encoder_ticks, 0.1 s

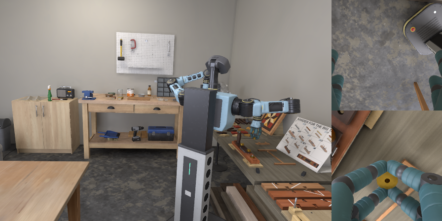R joints 101 55 -112 119 -91 75 -110, 412 -198 117, 1 0 -100, 99 -13 1, 0, tips 19 -5 130, 19 6 131, -19 7 130, -19 -5 130. L joints 116 62 -85 114 113 -110 105, 388 247 353, 0 0 -100, -65 -76 0, 112, tips 18 66 131, 19 -66 131, -19 -66 131, -19 66 131. Torso joints 685. Base. Camera -1318 -747 660, 75 63 -21, 65 -76 4
3194,2673,772,3398,1008,2904,802,0,19,-5,130,19,6,131,-19,7,130,-19,-5,130,3362,2758,1081,3344,3332,798,3245,112,18,66,131,19,-66,131,-19,-66,131,-19,66,131,685,0,0,2048

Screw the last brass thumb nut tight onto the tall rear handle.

3214,2611,814,3413,1052,2942,529,0,18,3,126,19,-6,125,-19,-3,125,-19,5,125,3363,2758,1082,3343,3332,797,3244,111,18,66,131,19,-66,131,-19,-66,131,-19,66,131,684,0,0,2048
